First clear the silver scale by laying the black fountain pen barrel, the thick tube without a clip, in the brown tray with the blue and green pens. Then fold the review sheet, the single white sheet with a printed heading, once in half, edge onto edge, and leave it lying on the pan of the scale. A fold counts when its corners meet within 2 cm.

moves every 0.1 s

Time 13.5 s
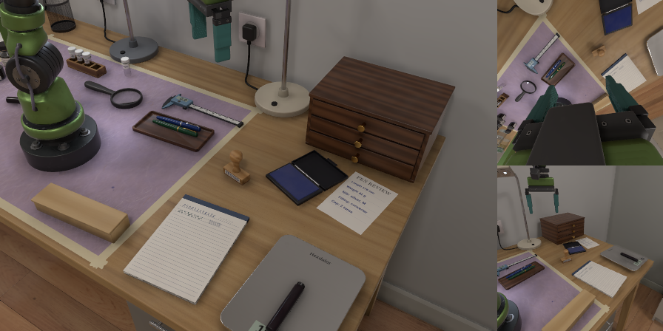C542 R482603449500600500547500412094e404540455

R500500500500500500460
R501502496500500500460
R503504490499499500460
R506508480499497500500
R510513468498496500460
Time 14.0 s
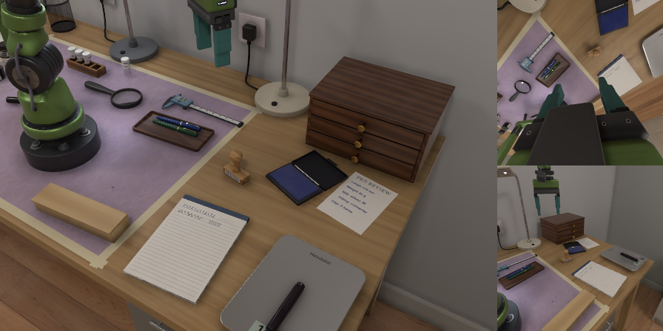C542 R484606443500600499550499413061e406540454

R513518458497495500471
R515520453496494500500
R516521451496494500500
R516521450497494499500
R515521450497494499500
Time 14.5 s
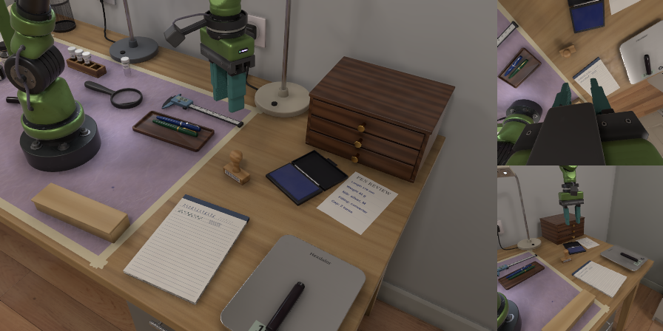C542 R492617418500600493559494419040e419544449

R515520450496494500500
R516520450496494500500
R516521450496494500500
R516521450496494499500
R515521451496493499500
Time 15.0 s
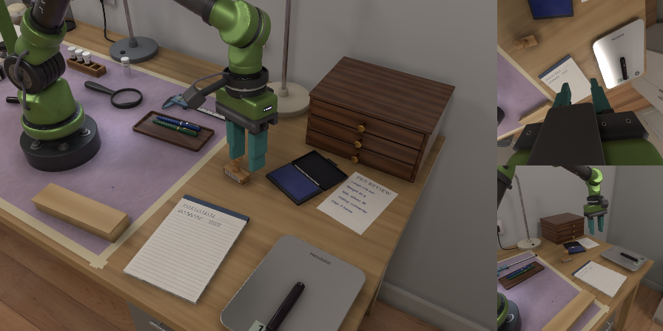C542 R500628391501599487567489427040e433553438

R515520451496494499500
R516520450496494500500e525529478
R517521450497494500500e527534480
R517521451497494499500e526539479
R516521451496494499500e524544478
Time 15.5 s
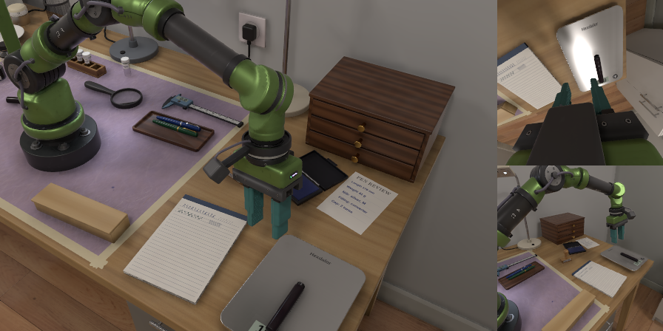C542 R508639364503598481575485436040e446570426

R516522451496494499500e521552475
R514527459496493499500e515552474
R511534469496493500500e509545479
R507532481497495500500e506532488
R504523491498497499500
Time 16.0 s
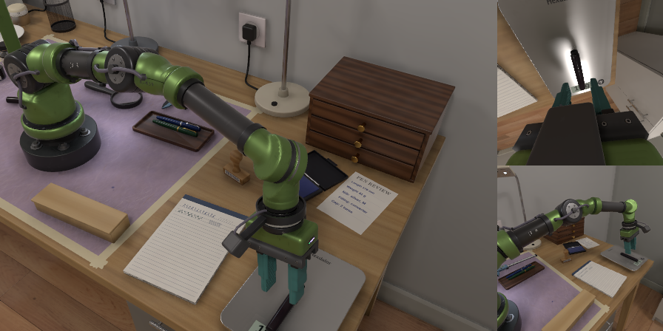C542 R513654347505597476582482445040e453594414

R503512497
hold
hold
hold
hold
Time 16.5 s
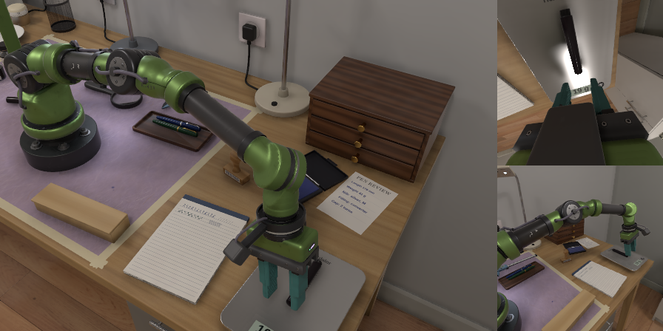C542 R514656347506597475582481446040e454595414

hold
R500500500
R501500501
R503500504501500499500
R507500510502499498500
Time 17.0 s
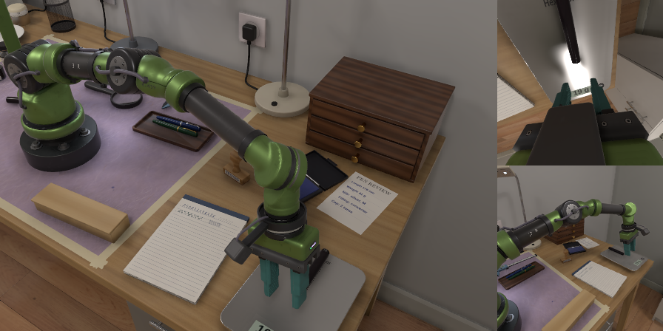C542 R515656348507597476582481446040e454595414

R513500519503498496500
R519501527505498494500
R522501531506498492500
R521504529506498493492
R515511519504499495500
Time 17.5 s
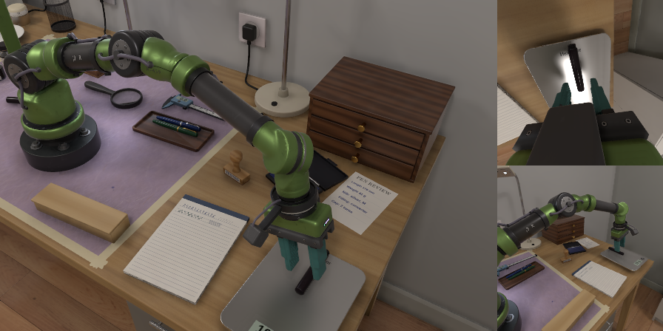C542 R525658362519597485581476447040e455590419

R509519509
R504518503501500499500
R502513500
R500506499
hold
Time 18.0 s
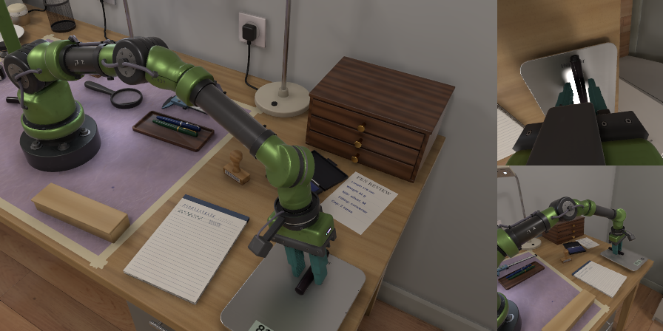C542 R526664363520597487581476447032e456593419

hold
R500501500500500500469
hold
hold
hold
